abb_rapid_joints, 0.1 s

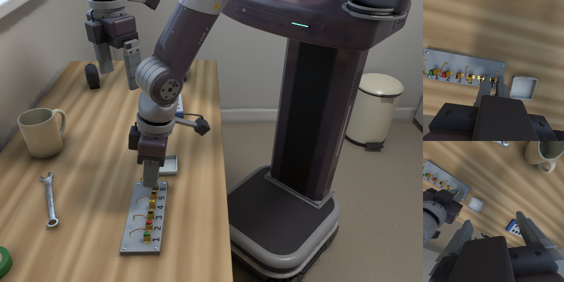R joints -9 42 6 89 0 42 9, 513 -119 936, 0 0 -100, 0 -100 0, 94. L joints -18 67 18 60 10 28 -36, 560 13 765, 12 -12 -99, -71 -71 0, 15. Torso joints 717. Camera 852 468 1245, -58 -56 -59, -69 72 0
T_ROB_R: MoveAbsJ [-8.9,42.3,6.1,89.3,-0.1,42.3,8.9], vmax, fine, tool0;
T_ROB_R: g_MoveTo 94.0;
T_ROB_L: MoveAbsJ [-17.6,66.6,17.6,59.8,9.6,27.7,-35.8], vmax, fine, tool0;
T_ROB_L: g_MoveTo 15.1;
Set_torso [717.5];

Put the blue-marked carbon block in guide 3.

T_ROB_R: MoveAbsJ [-8.9,42.2,6.2,89.3,0.0,42.3,8.9], vmax, fine, tool0;
T_ROB_L: MoveAbsJ [-17.5,67.2,17.6,59.3,9.8,27.5,-36.0], vmax, fine, tool0;
